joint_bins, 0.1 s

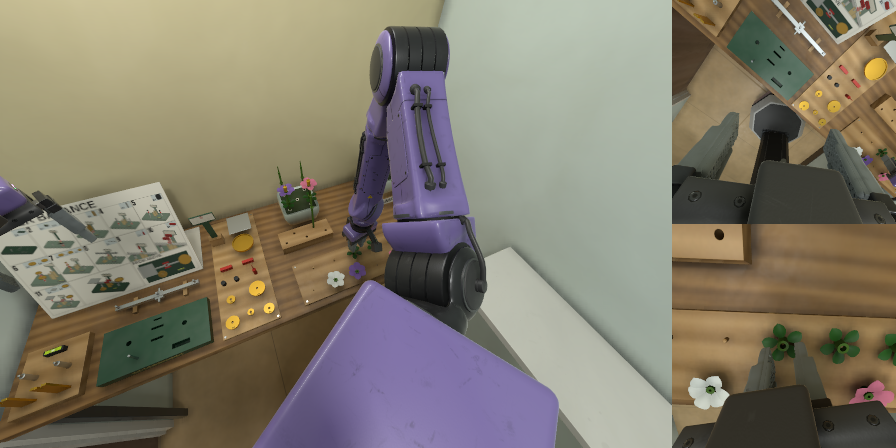R joints 141 36 -32 126 9 2 -38, 291 -457 54, 9 -3 -100, -33 -94 0, 24. L joints 141 -7 29 62 16 -96 58, 565 38 405, 0 0 -100, 0 -100 0, 94. Torso joints 829. Base. Head -55 52. Camera 93 -61 730, 35 -50 -79, -82 -57 0

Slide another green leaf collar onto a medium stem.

123 131 131 126 127 131 127 64 128 128 128 128 128 128 128 255 128 128 128 128 128 128
